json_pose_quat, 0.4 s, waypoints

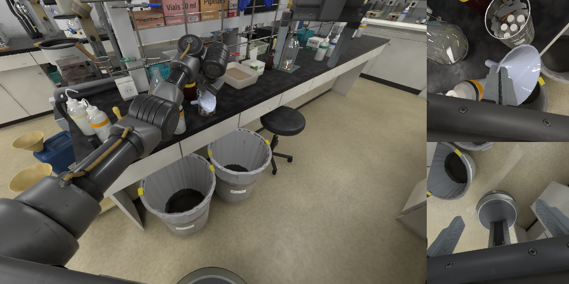R 554 -134 1199, 0 0 -100, 0 -100 0, 110. L 758 151 989, 51 34 -79, -23 -83 -50, 2. Camera 131 13 1331, 70 10 -71, 15 -99 0
{"right": {"position": [0.554, -0.134, 1.199], "rotation": [0.000, 1.000, 0.000, -0.001], "gripper": 0.110}, "left": {"position": [0.758, 0.151, 0.989], "rotation": [0.228, -0.929, 0.178, -0.229], "gripper": 0.002}}

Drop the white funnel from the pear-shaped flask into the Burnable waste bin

{"right": {"position": [0.553, -0.135, 1.200], "rotation": [0.000, 1.000, 0.001, 0.000]}, "left": {"position": [0.745, 0.072, 0.944], "rotation": [0.194, -0.915, 0.197, -0.295], "gripper": 0.000}}
